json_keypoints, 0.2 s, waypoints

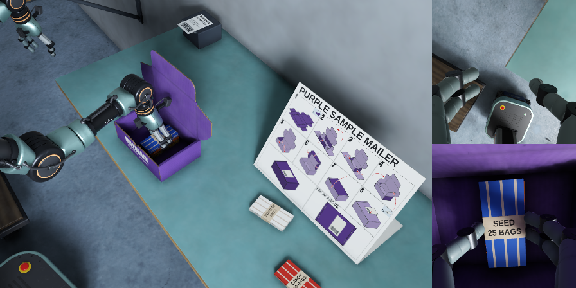R 633 -249 47, 19 -3 -98, -14 -99 0, 49, tips 0 -33 146, 12 33 147, -12 34 146. L 606 278 135, 19 4 -98, 27 -96 1, 63, tips 0 41 145, 12 -39 146, -12 -39 146. Base. Camera 32 -1011 1150, 48 42 -77, 65 -76 0
{"right": {"points": [610.5, -244.8, 164.3, 638.1, -214.3, 46.4, 628.3, -282.8, 46.7], "thumb": [0.0, -32.8, 145.6], "index": [11.5, 32.7, 146.7], "middle": [-11.5, 34.3, 146.3]}, "left": {"points": [583.4, 273.1, 253.1, 617.2, 238.0, 135.8, 594.4, 317.8, 134.8], "thumb": [0.0, 41.0, 145.4], "index": [11.5, -39.2, 146.1], "middle": [-11.5, -39.1, 146.1]}, "base": [0.0, 0.0, 0.000]}

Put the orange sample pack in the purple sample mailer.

{"right": {"points": [610.5, -244.9, 163.9, 637.0, -221.5, 46.0, 629.3, -275.5, 46.2], "thumb": [0.0, -29.8, 144.5], "index": [11.5, 28.7, 145.8], "middle": [-11.5, 33.0, 146.2]}, "left": {"points": [583.2, 273.3, 254.9, 616.3, 240.8, 137.7, 595.0, 315.4, 136.6], "thumb": [0.0, 37.0, 145.4], "index": [11.5, -35.2, 146.1], "middle": [-11.5, -35.1, 146.1]}, "base": [0.0, 0.1, 0.000]}
